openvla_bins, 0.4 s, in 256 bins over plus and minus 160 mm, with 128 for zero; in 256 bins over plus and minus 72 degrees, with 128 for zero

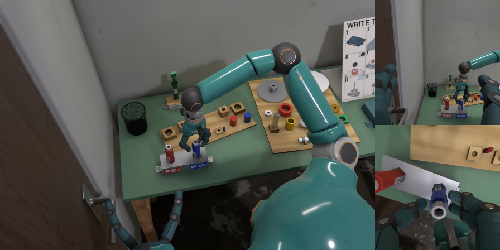R 27 72 1179, 5 64 77, 83 -46 32, 34, tips 0 -26 146, 12 24 147, -12 25 147. L -92 167 702, -19 -81 55, 98 -16 10, 126, tips 0 75 145, 12 -74 147, -12 -74 147. Base. Camera 1068, -6 -64 -77

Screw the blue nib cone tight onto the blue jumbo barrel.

129 127 127 127 126 126 71 128 128 128 128 126 128 128 127 129 128 128 128 128 128 128 255 128 128 128 128 128 128 128 128 128 128 128 128
